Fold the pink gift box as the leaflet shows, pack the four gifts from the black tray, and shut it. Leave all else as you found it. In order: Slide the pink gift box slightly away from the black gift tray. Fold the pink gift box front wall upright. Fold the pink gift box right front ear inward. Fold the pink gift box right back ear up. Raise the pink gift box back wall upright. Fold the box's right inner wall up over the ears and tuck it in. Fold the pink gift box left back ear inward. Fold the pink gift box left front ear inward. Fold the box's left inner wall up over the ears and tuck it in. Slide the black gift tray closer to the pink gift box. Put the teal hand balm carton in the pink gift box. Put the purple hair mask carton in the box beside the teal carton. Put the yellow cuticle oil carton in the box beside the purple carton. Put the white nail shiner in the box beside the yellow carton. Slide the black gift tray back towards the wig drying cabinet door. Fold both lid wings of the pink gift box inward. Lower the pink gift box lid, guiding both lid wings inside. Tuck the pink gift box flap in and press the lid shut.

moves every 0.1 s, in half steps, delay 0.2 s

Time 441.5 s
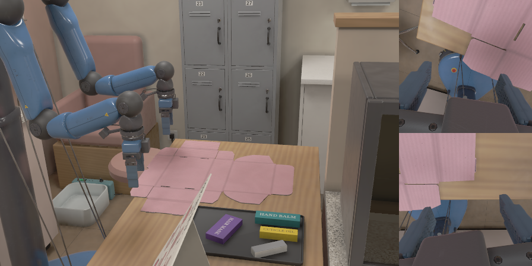C522 R444654551500600500495500400094e372619578 L460660662500600500495500400094e385617685

hold
B502500498
B508501493
B515503486
B522504480
B527504476
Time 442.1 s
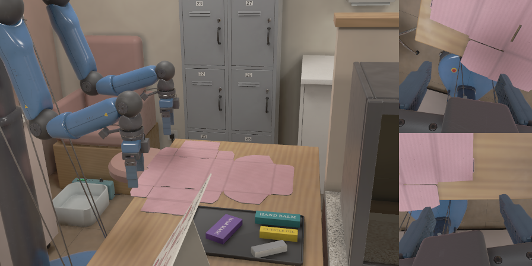C522 R444654550500600500494500400094e373619578 L462659661500600500494500400094e387617685

B530504473
B531504471
B531504471
B528504474
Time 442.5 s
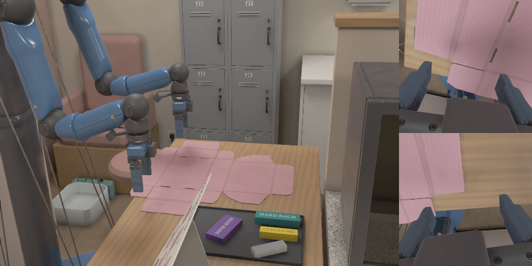C522 R450654543500600500486500401094e380619577 L477660652500600500486500401094e401617682

B523504478
B518503483
B512502489
hold
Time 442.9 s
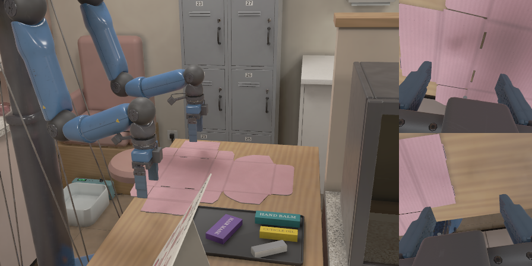C522 R454655536500600500479500402094e387619575 L489660642500600500479500402094e417617678

hold
hold
hold
hold
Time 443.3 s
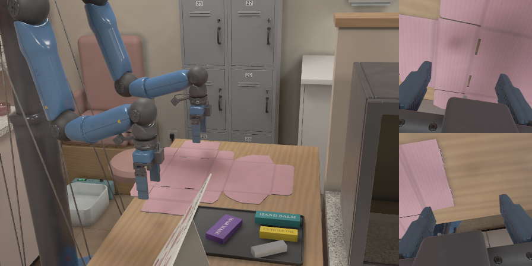C522 R455654534500600500477500403094e389619574 L491660641500600500477500403094e421617677

hold
hold
hold
hold
